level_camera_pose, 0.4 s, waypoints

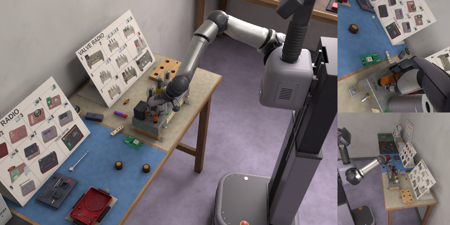R -40 1167 1146, 0 100 0, -99 0 14, 7, tips 9 25 105, 16 51 106, 6 37 58, -8 35 53. Base. Camera 1289, 1 71 71, 100 -1 0
R490792536500600500401500514007t500500500i500500500m500500500r500500500 B500500500

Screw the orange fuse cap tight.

R490792536500600500401500516010t505496500i496504500m500500499r500500499
